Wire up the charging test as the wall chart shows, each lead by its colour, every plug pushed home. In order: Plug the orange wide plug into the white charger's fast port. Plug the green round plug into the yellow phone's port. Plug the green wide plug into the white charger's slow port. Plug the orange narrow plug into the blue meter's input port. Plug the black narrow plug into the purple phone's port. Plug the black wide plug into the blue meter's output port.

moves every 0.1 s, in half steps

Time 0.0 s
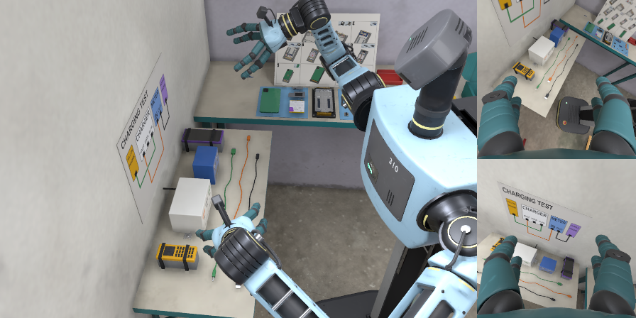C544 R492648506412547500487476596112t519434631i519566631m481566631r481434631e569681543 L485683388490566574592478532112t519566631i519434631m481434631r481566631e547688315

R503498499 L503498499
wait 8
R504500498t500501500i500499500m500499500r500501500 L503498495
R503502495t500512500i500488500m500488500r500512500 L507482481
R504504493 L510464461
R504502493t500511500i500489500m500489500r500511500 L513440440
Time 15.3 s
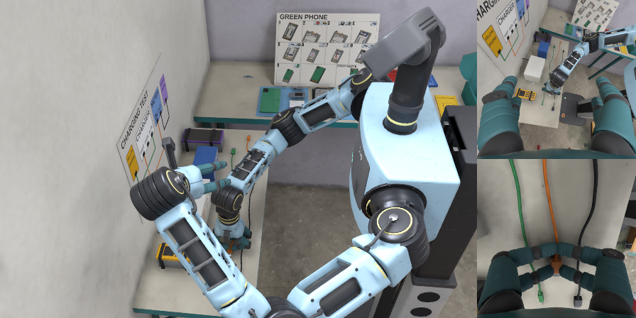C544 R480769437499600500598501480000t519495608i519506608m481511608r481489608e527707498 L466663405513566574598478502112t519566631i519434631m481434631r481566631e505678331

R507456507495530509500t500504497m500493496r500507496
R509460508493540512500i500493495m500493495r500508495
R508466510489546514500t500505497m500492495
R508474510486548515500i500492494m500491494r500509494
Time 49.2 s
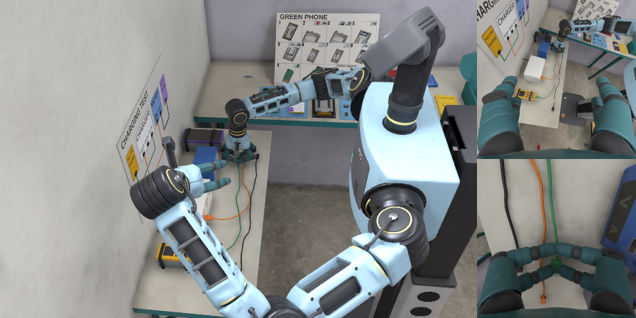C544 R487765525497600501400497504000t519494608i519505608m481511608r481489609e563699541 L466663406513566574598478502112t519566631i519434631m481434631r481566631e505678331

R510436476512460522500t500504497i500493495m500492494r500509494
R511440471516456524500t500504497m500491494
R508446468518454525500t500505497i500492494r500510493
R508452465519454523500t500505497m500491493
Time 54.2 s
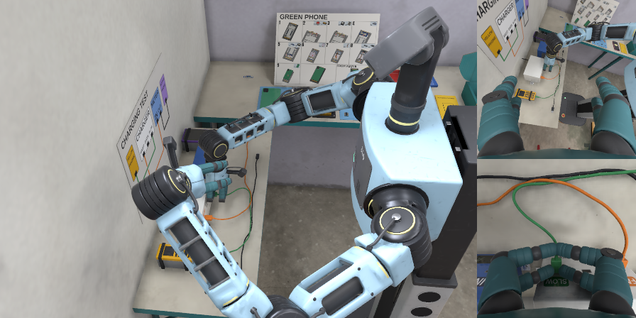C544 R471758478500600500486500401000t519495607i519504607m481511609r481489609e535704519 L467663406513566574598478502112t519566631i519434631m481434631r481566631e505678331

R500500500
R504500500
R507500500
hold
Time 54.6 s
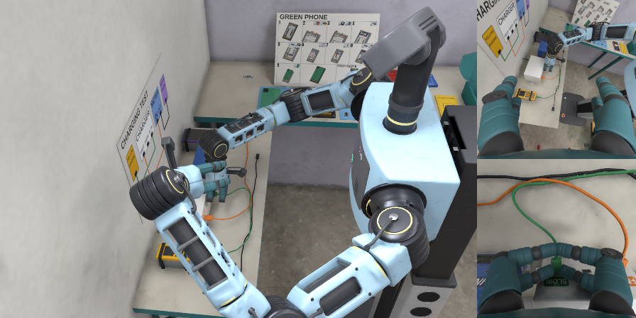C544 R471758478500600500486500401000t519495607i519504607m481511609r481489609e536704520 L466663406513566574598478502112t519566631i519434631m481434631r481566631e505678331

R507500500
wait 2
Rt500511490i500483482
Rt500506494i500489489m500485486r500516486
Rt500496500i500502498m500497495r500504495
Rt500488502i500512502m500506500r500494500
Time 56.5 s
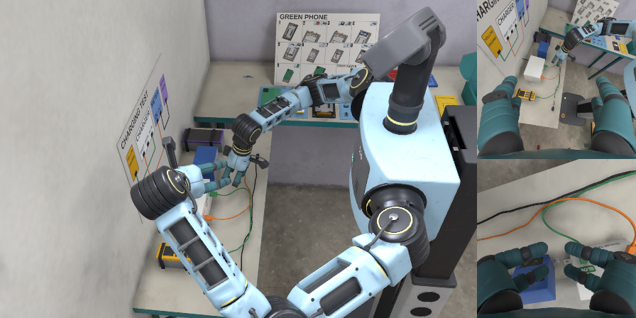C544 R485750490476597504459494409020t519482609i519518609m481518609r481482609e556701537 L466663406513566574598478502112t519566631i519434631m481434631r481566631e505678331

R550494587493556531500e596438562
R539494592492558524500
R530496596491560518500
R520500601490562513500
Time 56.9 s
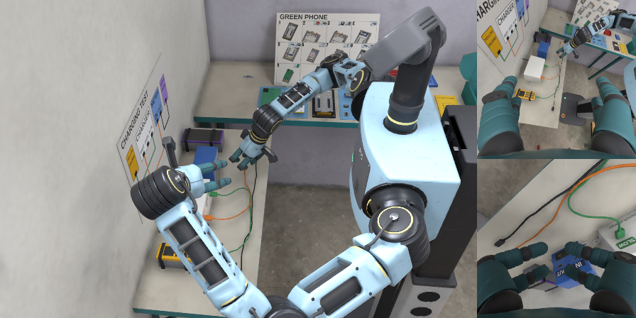C544 R491749506463592511432481429020t519482609i519518609m481518609r481482609e572689547 L466663406513566574598478502112t519566631i519434631m481434631r481566631e505678331

R516504604489564510500
R514510607489564507500
R515518608489564507500
R518528608489564510500
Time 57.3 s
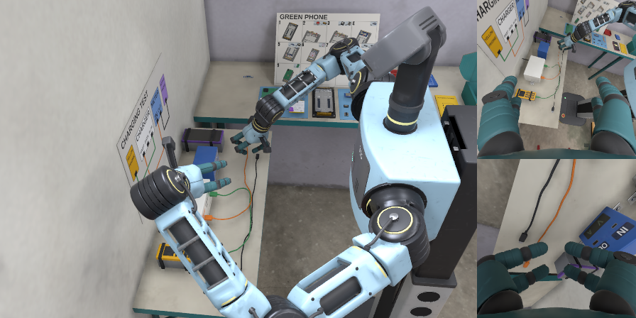C544 R494751525464591519412473461020t519482609i519518609m481518609r481482609e578680550 L466663406513566574598478502112t519566631i519434631m481434631r481566631e505678331

R521534607491562511500
R522538598492556509500
R520536585493550507500
R517530567496540507500
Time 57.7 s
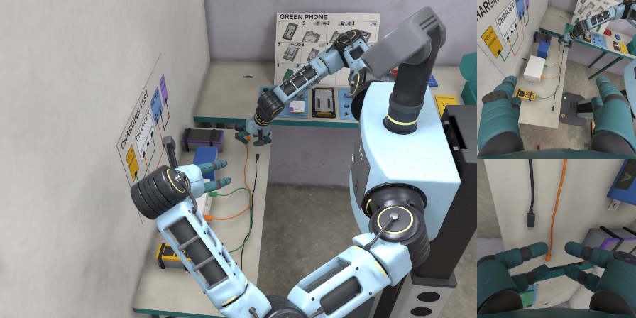C544 R497758542467591526406467495020t519482609i519518609m481518609r481482609e581675551 L466663406513566574598478502112t519566631i519434631m481434631r481566631e505678331

R514524549496530507500
R509514527
hold
hold
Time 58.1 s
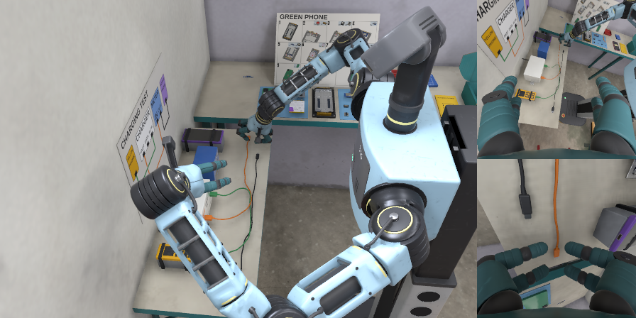C544 R499761549468590528407464508020t519482609i519518609m481518609r481482609e581674551 L466663406513566574598478502112t519566631i519434631m481434631r481566631e505678331

hold
R499500502497500493500i500499500m500499500
R496504507490500486500t500502499i500497498m500497498r500503498
R492510509482500480500t500501500i500499500m500499500r500501500
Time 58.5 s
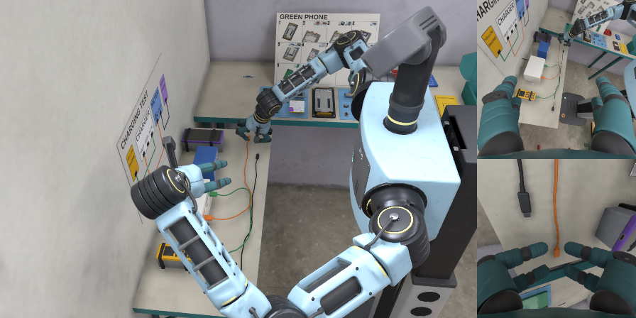C544 R498762550472593525405469510018t519483609i519516609m481517609r481483608e581676551 L466663406513566574598478502112t519566631i519434631m481434631r481566631e505678331

R491516511476500474500t500502499i500497498m500497498r500503498
R490518513474500470500t500500501i500500501m500500501r500500501
R490520513472500469500
R489524510473500472500i500501501m500501501
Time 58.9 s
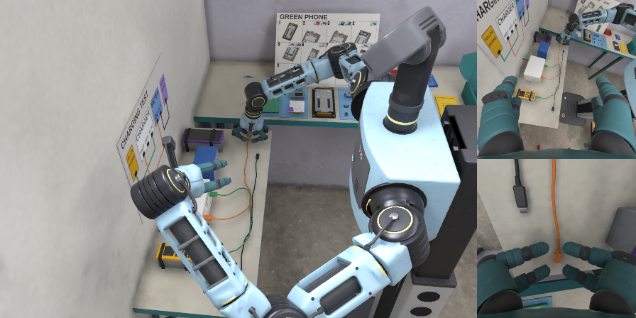C544 R497765552490599510402488513017t519483609i519516609m481516609r481483609e576684549 L466663406513566574598478502112t519566631i519434631m481434631r481566631e505678331

R491528506477500476500
R495526504484500483500
R499520502492500490500
R502512501
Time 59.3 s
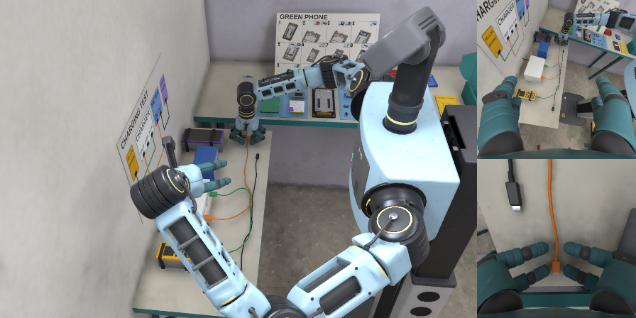C544 R496770553499600500401499514017t519483609i519516609m481516609r481483609e569692546 L466663406513566574598478502112t519566631i519434631m481434631r481566631e505678331

R501506498
R501502498
hold
R503500499500500500500
Rt500505500i500495500m500495500r500505500
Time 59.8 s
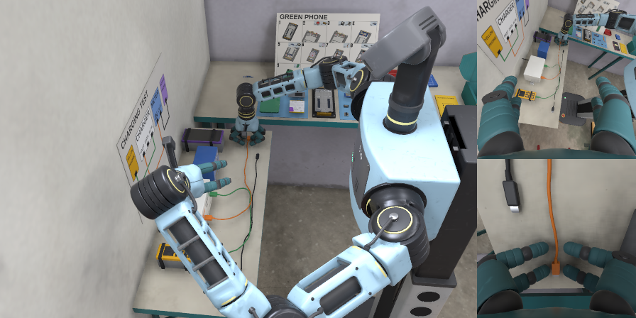C544 R496771553500600500401500514017t519483609i519516609m481516609r481483609e569692545 L466663406513566574598478502112t519566631i519434631m481434631r481566631e505678331

hold
R501498498t500505500i500495500m500495500r500505500
Rt500505500i500495500m500495500r500505500
Rt500505500i500495500m500495500r500503500
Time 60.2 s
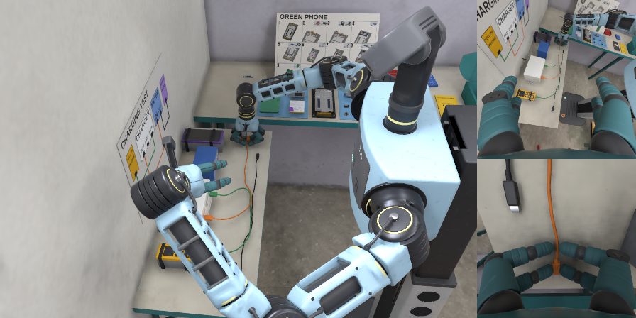C544 R496771553500600500401500514004t519490610i519510609m481511610r481488610e569692545 L466663406513566574598478502112t519566631i519434631m481434631r481566631e505678331

Rt500505500i500495500m500500499r500500499
Rt500505499i500495500m500501499
Rt500501498i500498498m500496497r500504497
Rt500501498i500498497m500494497r500506497
Rt500502498i500497497m500493497r500507497
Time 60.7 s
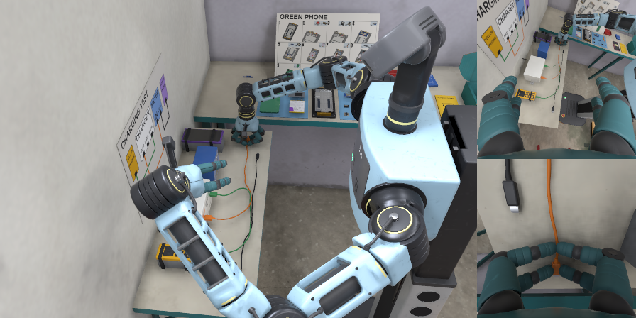C544 R496771553500600500401500514000t519493608i519507608m481510609r481489609e569693545 L466663406513566574598478502112t519566631i519434631m481434631r481566631e505678331

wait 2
Ri500497498m500495498
Rt500502498i500496497m500494497r500505497
R503498499t500503498r500506497
R504486498502494501500i500495497m500493496r500507496
R503470495502488504500i500495496
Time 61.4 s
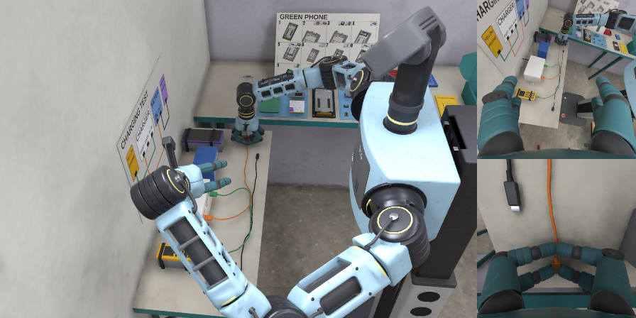C544 R496770553500600500401500513000t519494608i519506608m481509609r481490609e569692545 L466663406513566574598478502112t519566631i519434631m481434631r481566631e505678331

R502452489506480506500t500503498i500494496m500492495r500508495
R502442485510472511500t500504497m500491494r500509494
R501438479516464517500i500493495m500491493r500509493
R500438474519458519500i500493495m500490493r500510493
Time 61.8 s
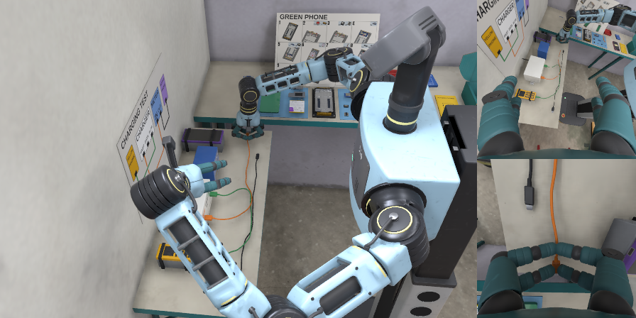C544 R496761551493600506400493498000t519494608i519506607m481509609r481490609e573686548 L466663406513566574598478502112t519566631i519434631m481434631r481566631e505678331

R498442468522454521500t500505496i500492494m500490492r500510492
R499446467525454520500
R497452463524454517500
R497458458524452515500t500504497i500493495
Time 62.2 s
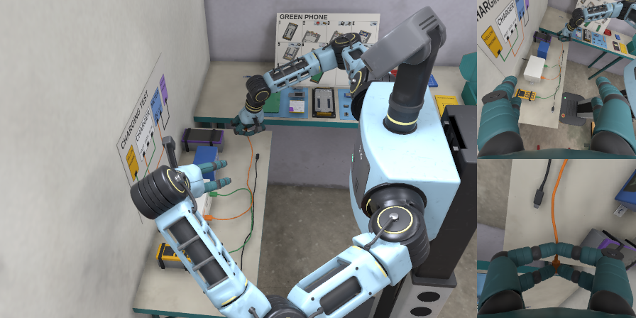C544 R495752546478596516406484469000t519495607i519505607m481509609r481490609e579676551 L466663406513566574598478502112t519566631i519434631m481434631r481566631e505678331

R495464455523450512500r500510493
R497470449524448508500
R495476443521448504500
R496482439519448500500
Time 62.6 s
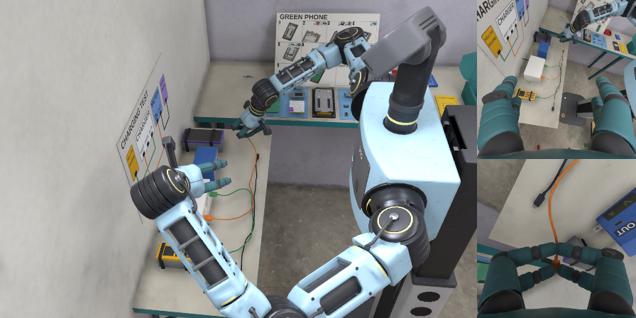C544 R493746537467592521422486440000t519494607i519505607m481509609r481490609e580673551 L466663406513566574598478502112t519566631i519434631m481434631r481566631e505678331

R494488433515446498500
R495494429513446494500
R494502426511446490500
R491508426510446487500
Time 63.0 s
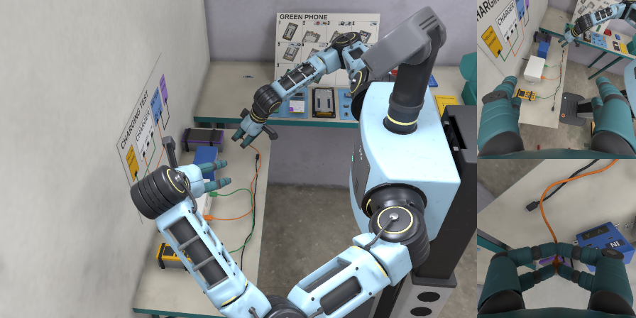C544 R492745525464591518445495417000t519494607i519505607m481509609r481490609e578677551 L466663406513566574598478502112t519566631i519434631m481434631r481566631e505678331

R487516426507448481500
R482522426502452473500
R481534432496460465500
R477542441492468460500
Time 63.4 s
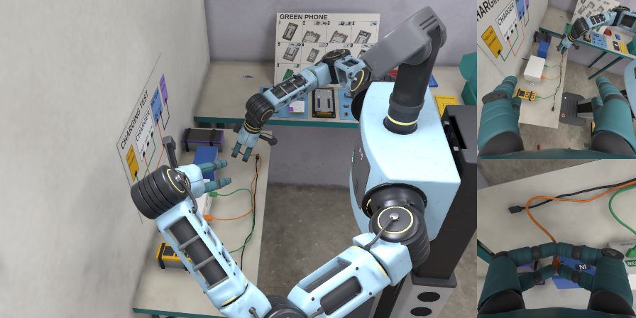C544 R489749513473596510471502404000t519494607i519505607m481509609r481490609e569690546 L466663406513566574598478502112t519566631i519434631m481434631r481566631e505678331

R474546451488476459500
R473542460488482462500
R473534472492488471500
R474524481494492480500
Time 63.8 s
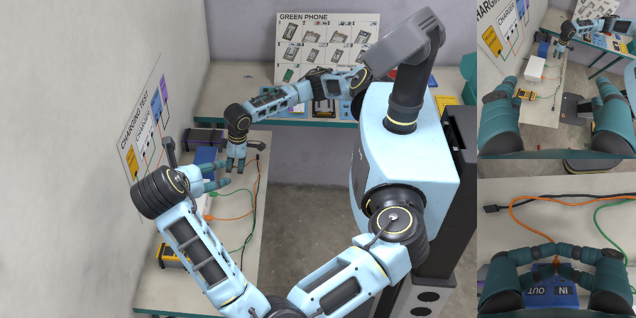C544 R485757505496600502484501401000t519494607i519505607m481509609r481491609e556699538 L466663406513566574598478502112t519566631i519434631m481434631r481566631e505678331

R480514490
hold
hold
hold
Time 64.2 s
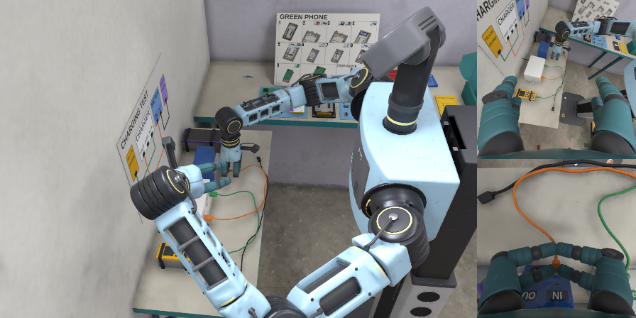C544 R482759504500600500486500401000t519494607i519505607m481509609r481490609e552701535 L466663406513566574598478502112t519566631i519434631m481434631r481566631e505678331

hold
hold
hold
hold
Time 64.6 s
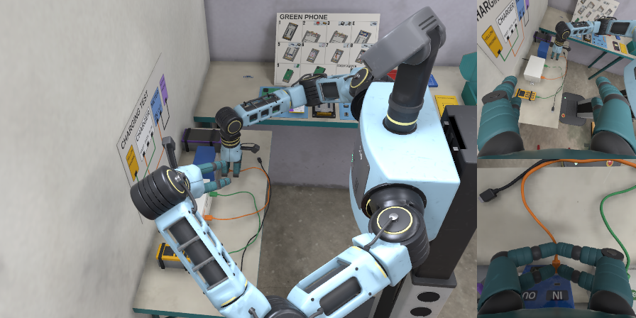C544 R482759504500600500486500401000t519494607i519505607m481509609r481490609e552701535 L466663406513566574598478502112t519566631i519434631m481434631r481566631e505678331

hold
hold
R493498500
R485496502
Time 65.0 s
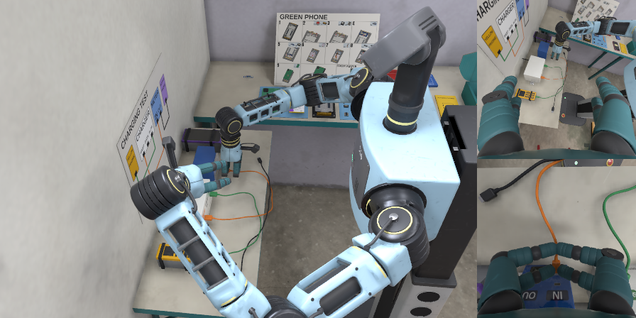C544 R482759504500600500486500401000t519494607i519505607m481509609r481490609e552701535 L466663406513566574598478502112t519566631i519434631m481434631r481566631e505678331

R480496502
R482498503
R485498502
R487498502
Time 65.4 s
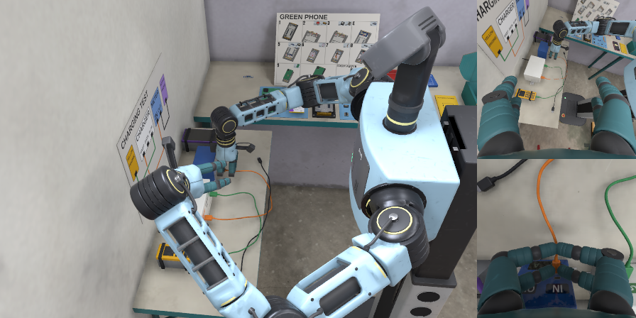C544 R478758505500600500486500401000t519494607i519505607m481509609r481490609e549701533 L466663406513566574598478502112t519566631i519434631m481434631r481566631e505678331

R490498501
R492498502
R496498500
hold
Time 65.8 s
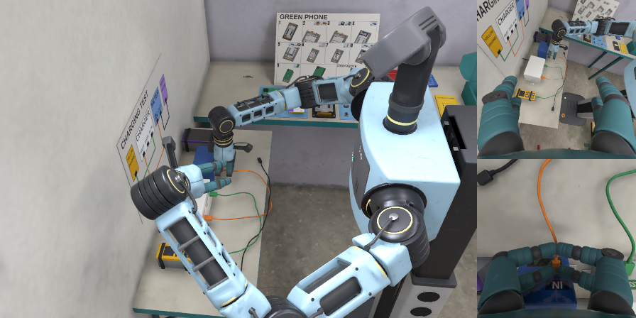C544 R476758505500600500486500401000t519494607i519505607m481509609r481490609e548701532 L466663406513566574598478502112t519566631i519434631m481434631r481566631e505678331

hold
R496498500t500506496i500491493m500488491r500512491
R493498500t500510491i500485486m500482483r500518483
R490498501t500512489i500482482m500479478r500521478
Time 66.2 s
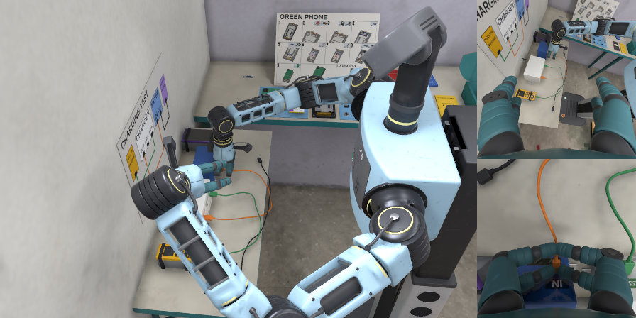C544 R476758505500600500486500401000t519495607i519505607m481509609r481490609e548701532 L467663406513566574598478502112t519566631i519434631m481434631r481566631e505678331

R487500502t500512489i500482482
R486500503
R486500503
hold
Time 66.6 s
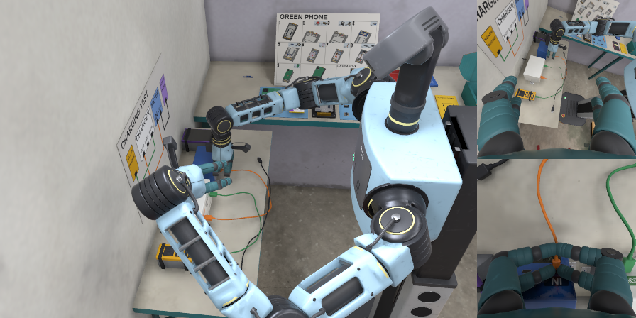C544 R475758505500600500486500401000t519495607i519504607m481509609r481491609e546701531 L467663405513566574598478502112t519566631i519434631m481434631r481566631e505678331

hold
R494500501
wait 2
R497500501
R500500500
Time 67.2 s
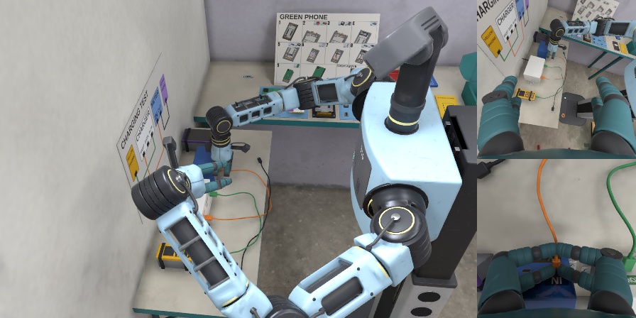C544 R474758505500600500486500401000t519495607i519504607m481509609r481491609e546701531 L467663406513566574598478502112t519566631i519434631m481434631r481566631e505678331

R502500501
R504500500
hold
R504500500
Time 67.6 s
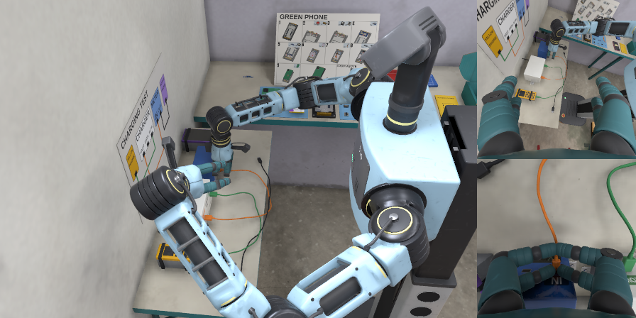C544 R474758505500600500486500401000t519495607i519504607m481509609r481491609e547701532 L466663406513566574598478502112t519566631i519434631m481434631r481566631e505678331

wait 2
Rt500510491i500485485m500481480r500519481
R503498499t500502496i500494493m500489489r500511489
Rt500493501i500506501m500502498r500499498
R504500500t500490502i500511502m500507500r500494500
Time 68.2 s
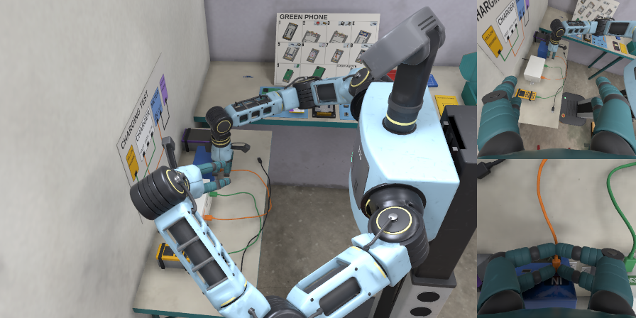C544 R474758505500600500486500401000t519492607i519506606m481509608r481490608e547701532 L466663406513566574598478502112t519566631i519434631m481434631r481566631e505678331

R520502498m500508500r500493500
R533504497t500503502i500497502m500497501r500503501
R531504496t500504501i500496501m500496501r500504501
R518502497500498500500t500505500m500495500
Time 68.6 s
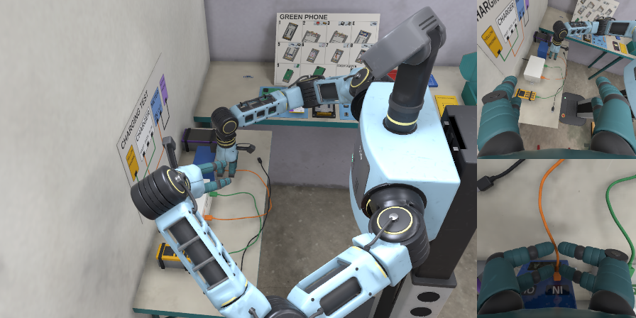C544 R479759505500600500486500401002t519490609i519509609m481510609r481490609e550701533 L466663406513566574598478502112t519566631i519434631m481434631r481566631e505678331

Rt500505500i500495500m500495500r500505500e500494504
Rt500505500m500495500r500505500
Rt500501499i500499499m500499499r500501499
Rt500502498i500496497m500496497r500504497
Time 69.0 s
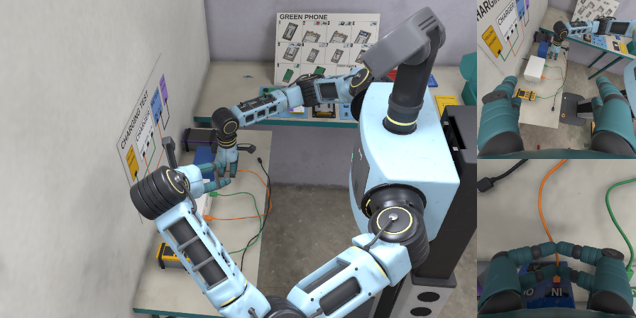C544 R479759505500600500487500401000t519493609i519507609m481507609r481493609e550701534 L466663406513566574598478502112t519566631i519434631m481434631r481566631e505678331

Rt500503497i500494496m500496497r500505497
Rt500504498m500495497
Ri500494497m500495497r500505497
Rt500504498i500494496m500494496r500506496
Ri500493496m500493496
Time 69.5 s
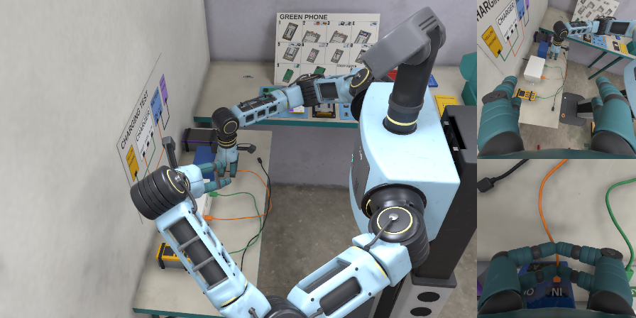C544 R479759505500600500487500401000t519494609i519505609m481506609r481494609e550701534 L466663406513566574598478502112t519566631i519434631m481434631r481566631e505678331

R499498502t500504497
R494498501
R492498502
R490500501i500494495
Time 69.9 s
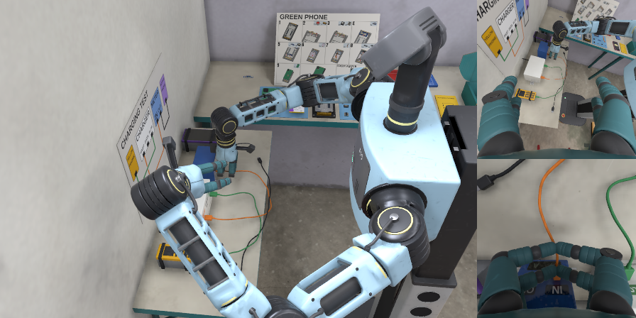C544 R478759505500600500487500401000t519494609i519505609m481506609r481494609e549701534 L466663406513566574598478502112t519566631i519434631m481434631r481566631e505678331

R490500501t500504498i500495496m500495496r500505496
R487500502t500503498i500496497m500496497r500504497
hold
hold
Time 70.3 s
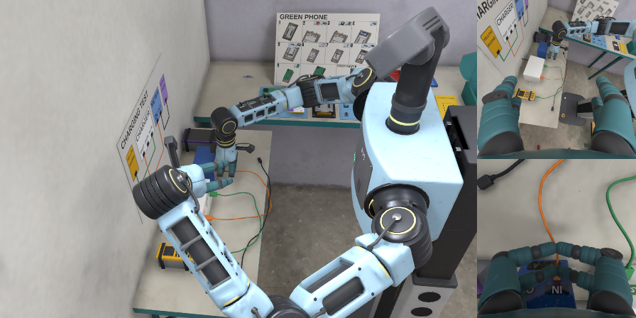C544 R478759505500600500487500401000t519494609i519505609m481506609r481494609e549701533 L467663406513566574598479502112t519566631i519434631m481434631r481566631e505678331

hold
R494500501
R499500502
R502500501
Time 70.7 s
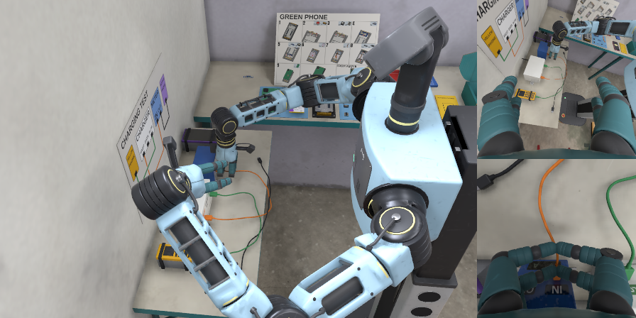C544 R478759505500600500487500401000t519494609i519505609m481506609r481494609e549701533 L466663406513566574598478502112t519566631i519434631m481434631r481566631e505678331

R504500500i500496497m500497498
Rt500499499i500500498m500500499r500500499
Rt500493500i500507500m500507500r500493500
Rt500489500i500512500m500511500r500488500
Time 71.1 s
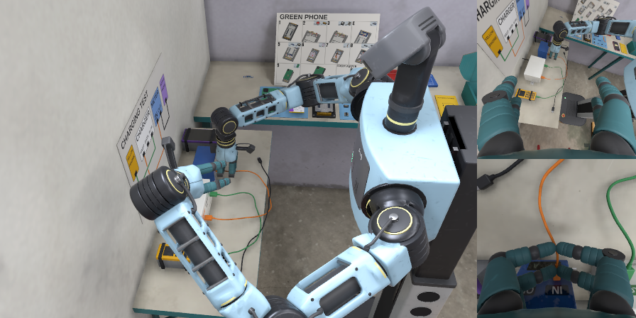C544 R478759505500600500487500401002t519490609i519508609m481509608r481491608e549701534 L466663406513566574598478502112t519566631i519434631m481434631r481566631e505678331

Rm500511501r500489501
Rt500494500
hold
hold
R506494499500502500500
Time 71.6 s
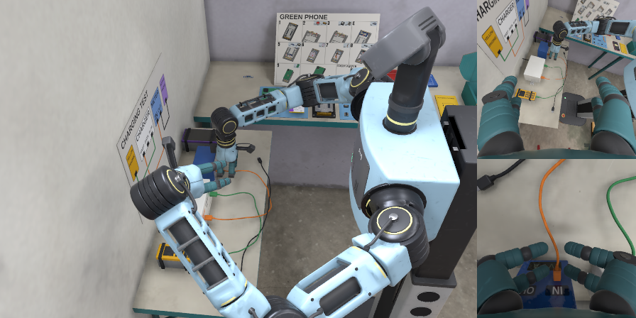C544 R478759505500600500487500401019t519482609i519518609m481518609r481482609e549701534 L466663406513566574598478502112t519566631i519434631m481434631r481566631e505678331

R519476500501506506500
R534456502503512514500
R550452507506522528500
R559460511508534540500
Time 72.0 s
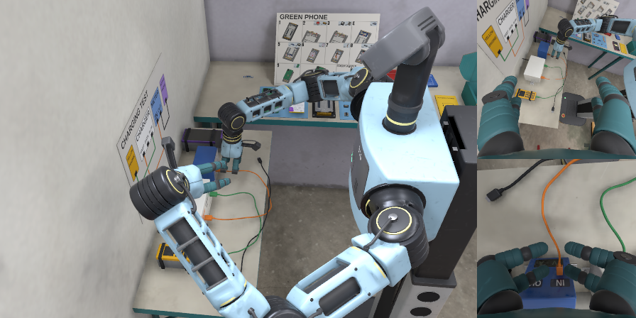C544 R482753505492600502480501402019t519482609i519518609m481518609r481482609e556698539 L466663406513566574598478502112t519566631i519434631m481434631r481566631e505678331

R562476515505542545500
R561484516501546543500
R557490519496550537500
R555494522491554530500
